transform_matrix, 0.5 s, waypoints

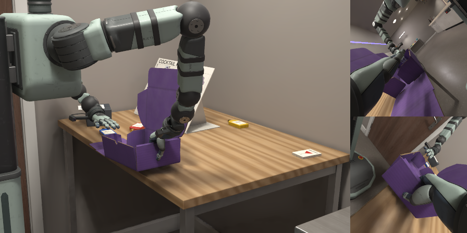R 359 -128 817, -1 4 -100, -9 100 4, 3, tips 13 39 102, 17 55 105, 4 55 103, -10 54 101. L 313 176 805, -8 -54 -84, -1 84 -54, 24, tips 46 -88 62, 23 -121 81, 4 -129 86, -15 -122 82. Base. Camera -357 -1296 1307, 54 81 -25, 83 -55 1
right matrix: -0.996 -0.089 -0.008 0.359 -0.089 0.995 0.043 -0.128 0.004 0.044 -0.999 0.817; gripper: 0.003; thumb: 0.013 0.039 0.102; index: 0.017 0.055 0.105; middle: 0.004 0.055 0.103; ring: -0.010 0.054 0.101
left matrix: -0.997 -0.007 -0.081 0.313 0.038 0.843 -0.536 0.176 0.072 -0.538 -0.840 0.805; gripper: 0.024; thumb: 0.046 -0.088 0.062; index: 0.023 -0.121 0.081; middle: 0.004 -0.129 0.086; ring: -0.015 -0.122 0.082
base: 0.000 0.000 0.000

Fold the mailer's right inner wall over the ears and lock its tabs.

right matrix: -0.996 -0.089 -0.008 0.358 -0.089 0.995 0.046 -0.125 0.004 0.047 -0.999 0.822; gripper: 0.000; thumb: 0.017 0.064 0.087; index: 0.017 0.034 0.096; middle: 0.004 0.048 0.100; ring: -0.010 0.050 0.100
left matrix: -0.997 -0.007 -0.081 0.314 0.038 0.844 -0.536 0.176 0.073 -0.537 -0.840 0.805; thumb: 0.047 -0.088 0.062; middle: 0.004 -0.129 0.085
